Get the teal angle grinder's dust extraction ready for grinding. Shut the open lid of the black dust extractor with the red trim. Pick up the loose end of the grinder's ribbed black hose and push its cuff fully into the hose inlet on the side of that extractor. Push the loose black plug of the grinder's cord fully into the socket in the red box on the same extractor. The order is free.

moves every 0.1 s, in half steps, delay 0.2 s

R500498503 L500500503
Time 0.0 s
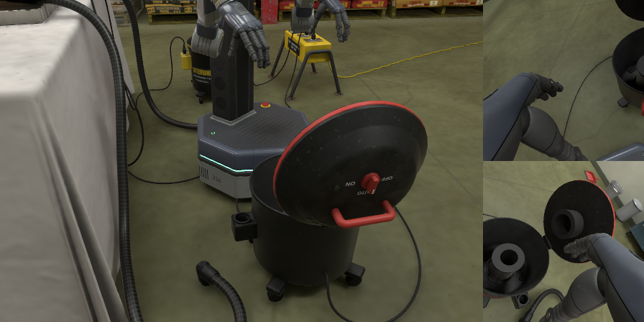C531 R504576505500600500576500435096t515488623i521606624m504606625r487607622l472604602e473581569 L571583589486599494423493564096t515512623i521394624m504394625r487393622l472396602e562586664

hold
Ri501500500r500489501l500498501
Ri502500500m501500500r500458494l502476507
Rm502500500r502437467l506446496
Rm502500500r503449447l507439468 L499498501
Ri501500500r502476456l504462454
Rr501496479l502488463
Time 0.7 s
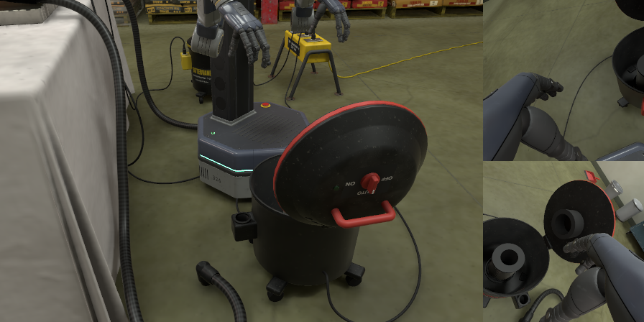C531 R504576505500600500576500435096t515488623i523605624m505606625r488551603l476563606e473581569 L571583589486599494423493564096t515512623i521394624m504394625r487393622l472396602e562586664

Rl500500483
Rt500501500i500499500m500499500r500501495l501500494
R505496487500504497500t500509501i500488501m500491500
R512492463502510493500t500511501i500485501m500488500
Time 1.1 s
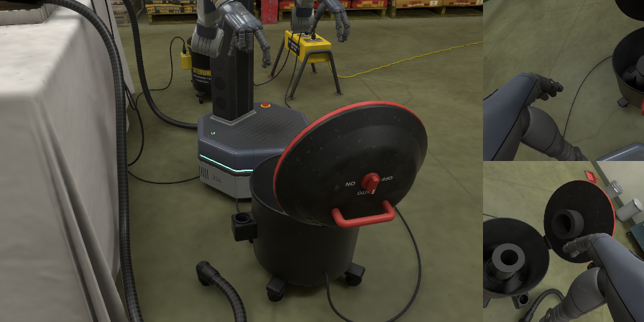C531 R504576505500600500576500435096t515488623i524605624m506606625r490539570l479539561e473581569 L571583589486599494423493564096t515512623i521394624m504394625r487393622l472396602e561586663

R521486438504514490500t500515501i500487500m500488500r500500499
R527482419506518486500t500512500i500489500m500488500
R530478410506522483500t500513500i500488500m500488500
R530478407506524483500t500512500i500494500m500488500
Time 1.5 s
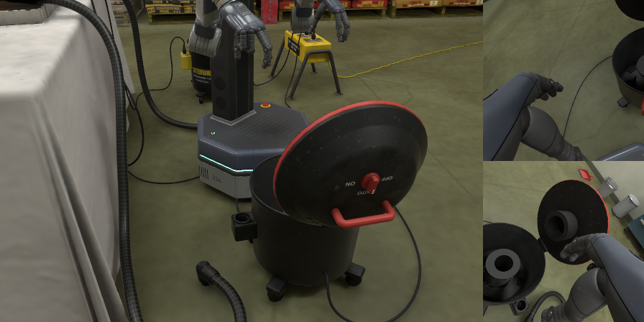C531 R508574495506600503571498429075t515502624i524590625m506594625r490540566l479539559e470577559 L571583589486599494423493564096t515512623i521394624m504394625r487393622l472396602e561586663

R529476406506524483500t500506500i500495500m500495500
R527476407505522482500t500504500i500497500m500495500e501464441
R527478407506522480500i500498500m500498500e505462445
R527478407508522479500t501513498i500493499m500492498r500500498l500501498e514462445
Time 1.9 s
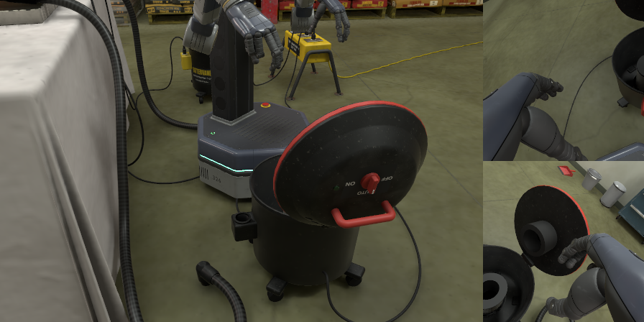C531 R515569474520598507557494418053t515513624i524580625m506582625r490540566l479539559e470569544 L571583589486599494423493564096t515512623i521394624m504394625r487393622l472396602e562586663

R528478404508520479500t500504500i500497500m500497500r500500499l500501500e520460445
R528480404506520480500t501512498i500493499m500493498r500500498l500501499e522456445
R526482406506518480500t499494501i500503501m500502501r500500501l500500501
R525486410508516479500
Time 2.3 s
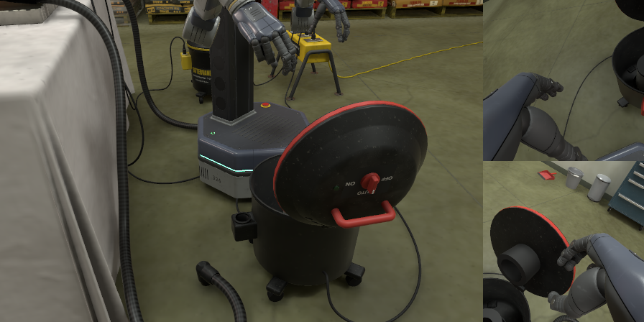C531 R523564449537592509541493409038t516522624i524574625m506575625r490540565l479540559e473559531 L571583589486599494423493564096t515512623i521394624m504394625r487393622l472396602e562586664

R523488423506514483500
R517490442505512487500
R511492468502508493500
R503496489
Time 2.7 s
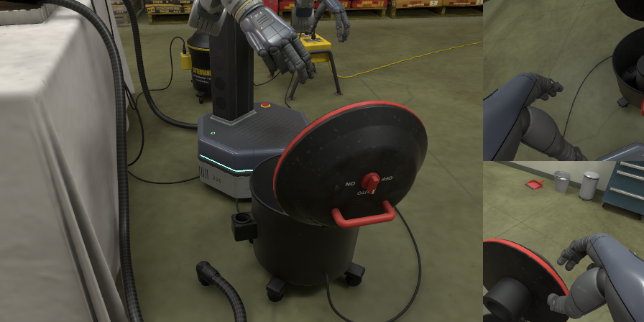C531 R528562434549587510531494405046t515516624i524578626m506577625r490540566l479539559e480549522 L571583589486599494423493564096t515512623i521394624m504394625r487393622l472396602e562586664

hold
hold
hold
hold
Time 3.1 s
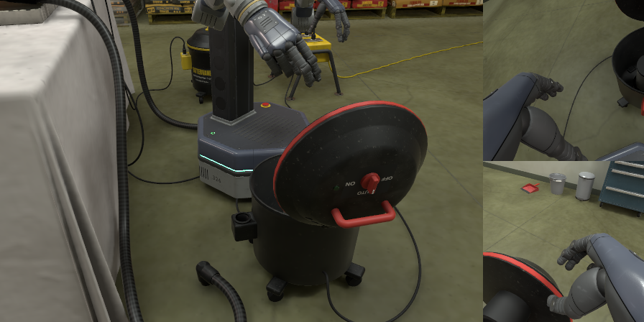C531 R529561430551586509529493404047t515516625i524578626m506578625r490540566l479539559e481548521 L571583589486599494423493564096t515512623i521394624m504394625r487393622l472396602e562586664

hold
R498496504
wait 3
R500504503 L501504501e500506500
R500516503e499516499 L501518501e500520500
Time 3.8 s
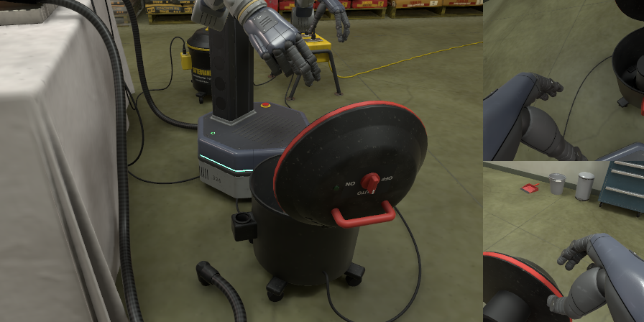C531 R529561431551586509529493404047t515516625i524578626m506578625r490540566l479539559e480548521 L571583589486599494423493564096t515512623i521394624m504394625r487393622l472396602e562586664

R500532503e499532499 L500536503e500534503
R499544501e500540500 L499546501e500540506
R500548503e501542501 L499548501e501540507
R500540503e500540500 L500542503e501540504
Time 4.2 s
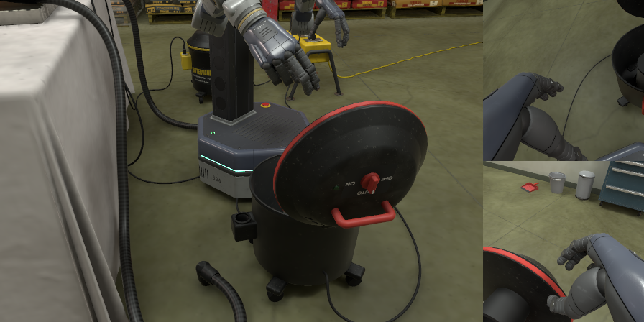C531 R529570431551586509529493405047t515516625i524578626m506578625r490540566l479539559e480555521 L571591589486599494423493564096t515512623i521394624m504394625r487393622l472396602e562592665

R500530503e500536497 L500532503e500540494
R500516503e500526494 L500518503e498534483
hold
hold
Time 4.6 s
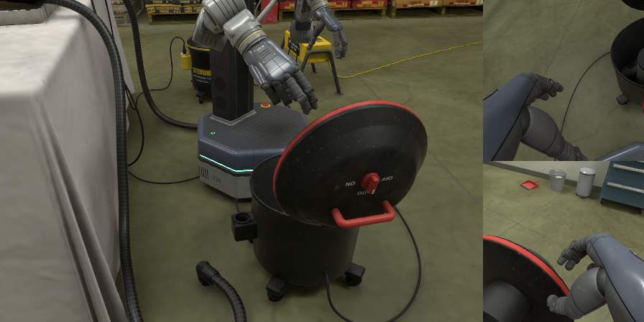C531 R529576431551586510529494404047t515516625i524578626m506578625r490540566l479539559e480563521 L571598589486599494423493564096t515512623i521394624m504394625r487393622l472396602e562601664

hold
hold
R500500500
R507502493501502499500
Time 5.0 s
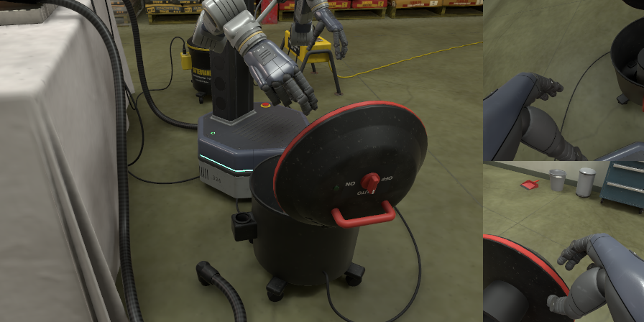C531 R529576431551586509529493404047t515516625i524578626m506578625r490540566l479539559e480563521 L571597589486599494423493564096t515512623i521394624m504394625r487393622l472396602e562601664

R523506481
R536512471500502497500t500503500i500498500m500499500
R543516467500504497500t501511499i500494499m500495499r500500499l500500499
R540522478t500504500i500496500m500497500r500500501l500500501
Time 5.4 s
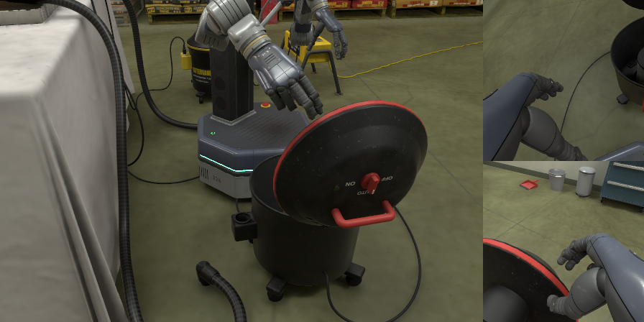C531 R534578426552585510528494404047t515516625i524578626m506577625r490540566l479539559e484560519 L571598589486599494423493564096t515512623i521394624m504394625r487393622l472396602e562601664

R533530496500502500500t501508499i500495499m500496499r500500499l501500500
R525536509t501517496i499490498m500491498r500500497l501500498
R525544512t501499500i501500500m500499500r499500500l501500500 L500500500
R527548508t501496501i500503501r500500501l500500501
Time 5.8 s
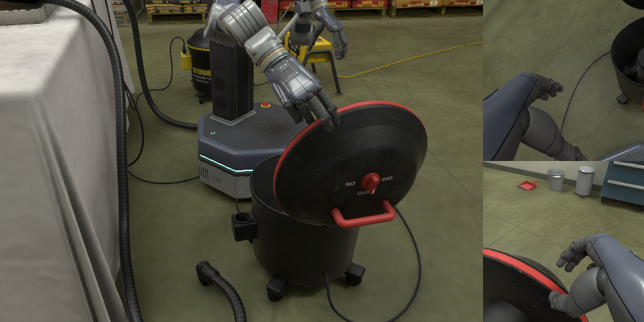C531 R540582424553584509526494404032t514524623i523570625m506571624r490540565l479539559e488559518 L571597589486599494423493564096t515512623i521394624m504394625r487393622l472396602e562601664

R518528502t500492502
Rt499500501i500502500
R497498503 L497498503
Rt500505500
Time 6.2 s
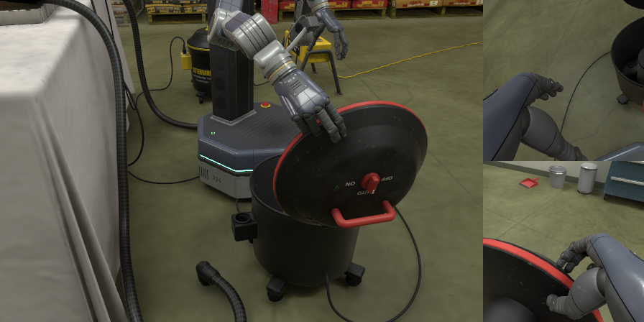C531 R544588425553585510527495404042t515516625i523573626m506573625r490540566l479539560e490561519 L572598589486599494423493563096t515512623i521394624m504394625r487393622l472396602e561601663

R497498511496500498500 L500500503
R494494528490500498500t499506499
R489492546484500498500t499505499
R487490562479500495500t500501500
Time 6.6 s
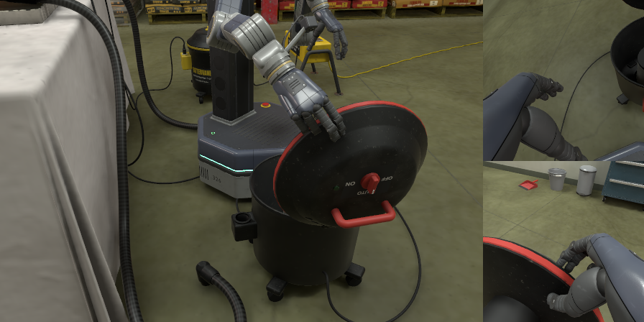C531 R542587428553584505526489404040t515521625i524577626m506575625r490540566l479539560e488566522 L571598589486599494423493564096t515512623i521394624m504394625r487393622l472396602e562601664

R486490572478500494500i499494500
R486494575478498494500m500496500e477568574
R486498575480498494500i499493500e481560576
R484504573485500495500i500493499m501496500
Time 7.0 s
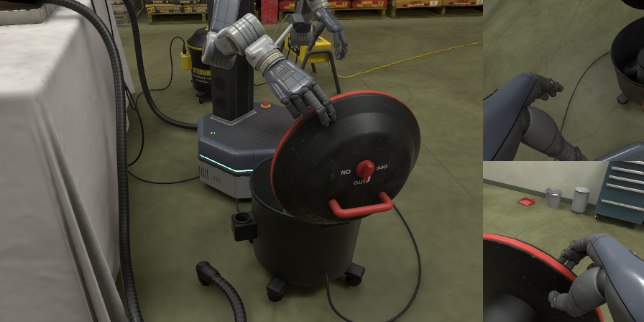C531 R540586441556582492525473407039t515521625i524576626m506575625r490540566l479539560e482583537 L571598589486599494423493564096t515512623i521394624m504394625r487393622l472396602e562601664

R484510570486502497500
R484514570489502497500i500494498
R484518570492502497500t500494499i499502499m500505499
R483522569489502497500i499504499m499507499
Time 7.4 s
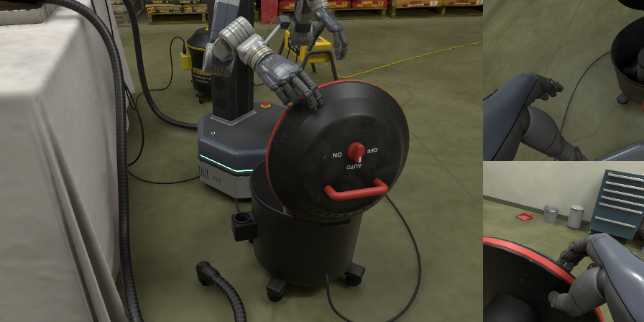C531 R536587456559578481522461410036t515521625i524572625m507572626r490540566l479539560e482594555 L571598589486599494423493564096t515512623i521394624m504394625r487393622l472396602e562601664

R480524572487504495500t500494500i499505500m499507500
R480524577487504495500t500497500i500504500
R480530580486502497500t500499500m500501500
R480534577485504495500i500502501
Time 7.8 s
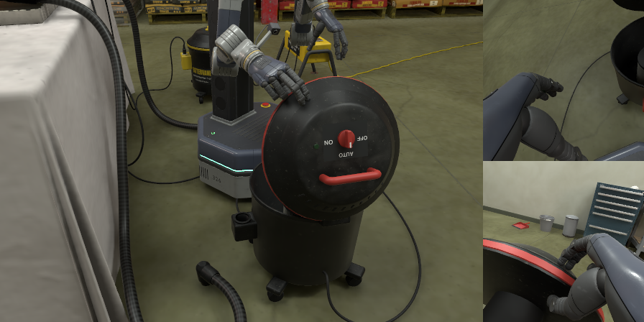C531 R532592474561574470518451415050t515513624i523577625m506579625r490540566l479539560e489601577 L571598589486599494423493564096t515512623i521394624m504394625r487393622l472396602e561601663

R479538573485504493500 L499500501
R477544572486504494500t500505500
R479548570485504495500
R480550566485504495500t500507500e558470572
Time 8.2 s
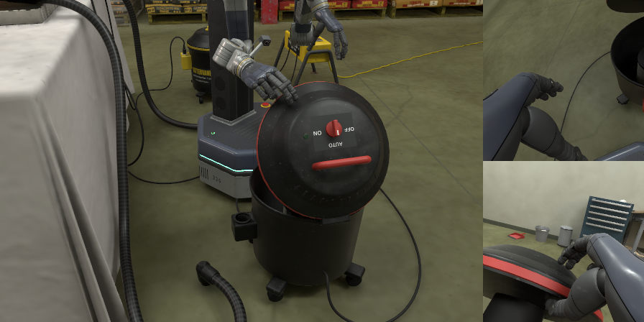C531 R527602490562567460512441420054t515510624i523579626m506579625r490540566l479539560e501599602 L571598589486599494423493564096t515512623i521394624m504394625r487393622l472396602e561601663

R479554562486504494500t501509500
R480558560485504493500t501510500
R482562556483504494500t501511500
R485566551483504494500t502511499
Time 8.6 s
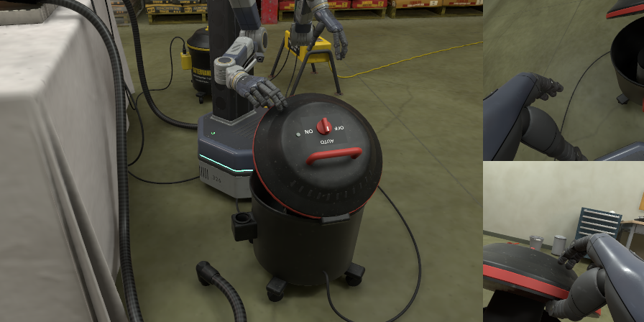C531 R524613502563560451507433426054t514510625i523579626m506579625r490540566l479539560e513592616 L571598589486599494423493564096t515512623i521394624m504394625r487393622l472396602e561601663

R485570545485504493500t502512499
R486572541486502494500t502512499
R487574535486502494500t502512499
R488576531485504493500
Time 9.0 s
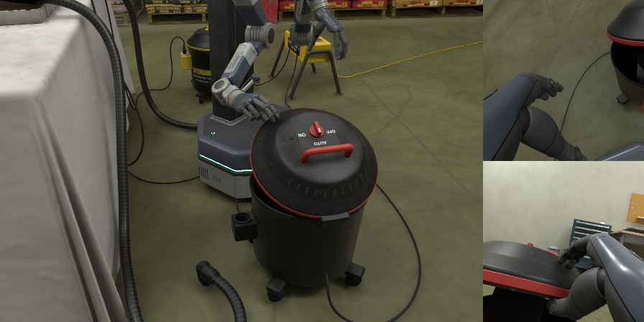C531 R521631513564550442501423436051t514513625i523579626m506579625r490540566l479539560e517590617 L571598589486599494423493564096t515512623i521394624m504394625r487393622l472396602e561601663

R488578528485504493500
R491580522485504493500t502512498e457528452
R491574517485502493500t503512498m500499501e449530444
R491562514485500495500
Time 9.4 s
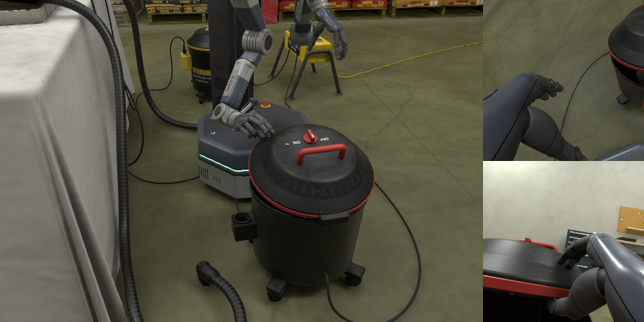C531 R520649519564538433494416446052t513513625i524579626m507580625r490540566l479539560e512595608 L571598589486599494423493564096t515512623i521394624m504394625r487393622l472396602e562601664

R488546514487500498500t504513498
R484526515
R481510515
R481504518
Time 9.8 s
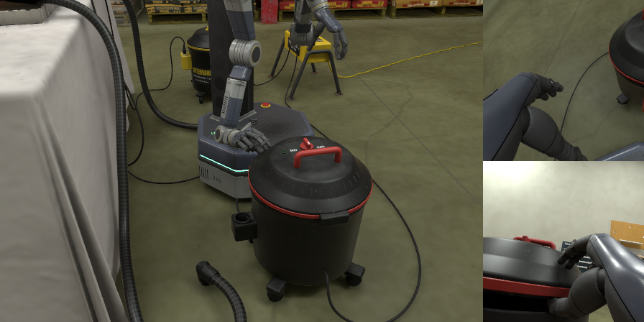C531 R518658521564531430492412454047t516517624i523579626m506579626r490540566l479539560e502600595 L571598589486599494423493564096t515512623i521394624m504394625r487393622l472396602e561601663

R481502518
R480500519t500506498
R477494522503498500500t499504499m499497499
R468478530t498502499
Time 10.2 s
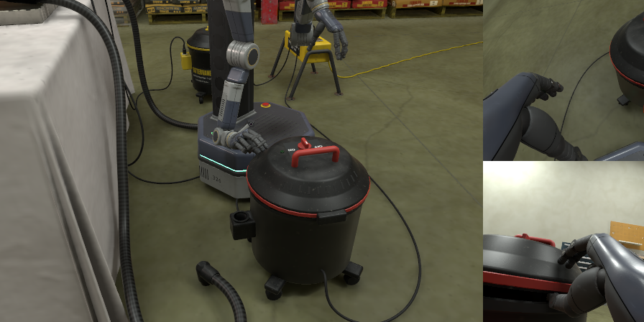C531 R516659524564530430492411454045t518521624i523579626m507581626r490540566l479539560e501600593 L571598589486599494423493564096t515512623i521394624m504394625r487393622l472396602e562601663

R462466536t498502499e532490542
R465464533t499505499
R473470523t501510499m500501500
R486484511t502513499
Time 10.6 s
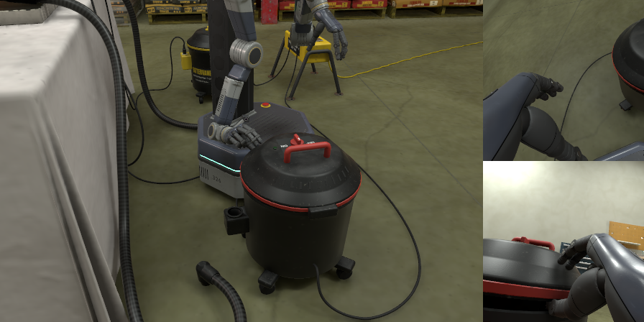C531 R509654530564530430492412454055t513509624i523579626m506578625r490540566l479539560e505599598 L571598589486599494423493564096t515512623i521394624m504394625r487393622l472396602e562601663

Rt503515499
R500500500 L500500500
R503500500t501499500
R500500500t500493501
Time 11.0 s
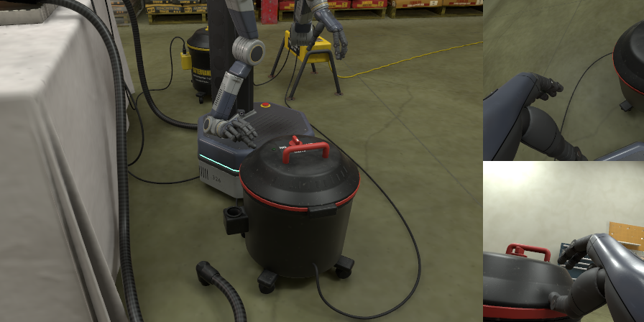C531 R508653531565531431492412453042t515523623i523579626m506579625r490540566l479539560e506599600 L571598589486599494423493564096t515512623i521394624m504394625r487393622l472396602e561601664

hold
R499500501t499495501
R503508511
R507518521t499495500
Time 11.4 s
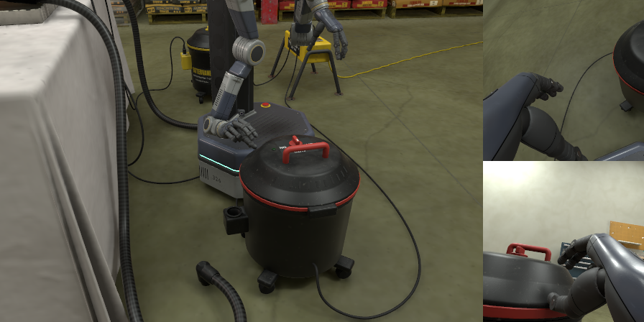C531 R508653531565531431492412453046t515519624i523579626m506579625r490540566l479539560e506599600 L571598589486599494423493564096t515512623i521394624m504394625r487393622l472396602e561601663

R508522514
R510524502t500499500
R510516490
R513506485
